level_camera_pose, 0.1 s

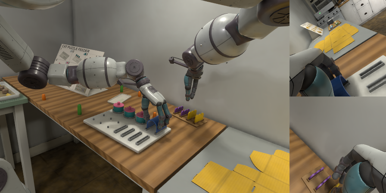R 249 335 944, 0 100 1, 44 -1 90, 18, tips 21 39 153, 34 77 155, 9 78 154. L 77 413 786, 13 99 -9, -76 16 63, 50, tips 21 -22 153, 34 -93 155, 9 -93 154. Base. Camera 473, 3 35 94, 100 -8 0
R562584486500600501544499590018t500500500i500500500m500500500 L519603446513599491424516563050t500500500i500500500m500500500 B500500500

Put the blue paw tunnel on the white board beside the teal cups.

L520604446515598489424518563036t500482497i499509499m499509498
